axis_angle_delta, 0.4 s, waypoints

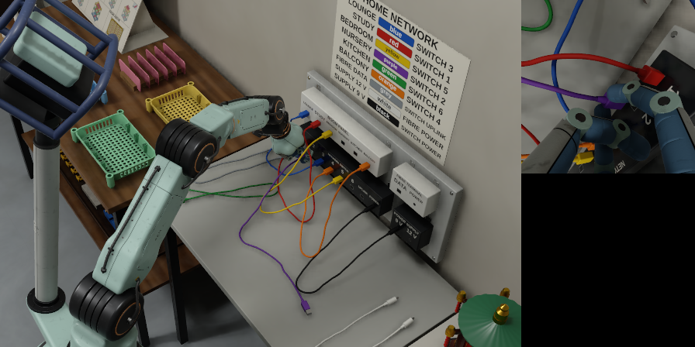R 644 217 109, 46 0 -89, 89 0 46, 19, tips 0 28 102, 13 0 143, -12 0 143. Base. Camera -269 -919 1465, 40 59 -70, 83 -56 1

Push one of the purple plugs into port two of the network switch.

position: 0.9 0.1 0.2; rotation: -0.19 0.98 0.00 0.7; gripper: 1.8; index: -2.3 -0.2 -1.3; middle: 2.3 -0.2 -1.4
base: 0.0 0.0 0.0
